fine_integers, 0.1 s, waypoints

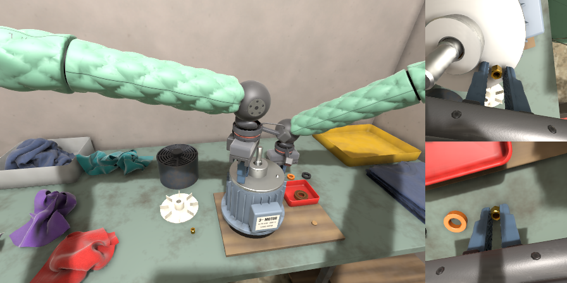R 669 -523 17, 0 0 -100, 24 97 0, 12. L 527 -270 206, 0 0 -100, -71 70 0, 21. Camera 147 -39 567, 81 -31 -50, -36 -93 0
66863,-52266,1729,3783,31177,29,1195,52667,-26989,20620,-12140,28936,5,2097

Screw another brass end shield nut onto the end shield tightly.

66818,-52287,1736,3775,31168,16,14,52637,-26985,20689,-12118,28941,-1,0
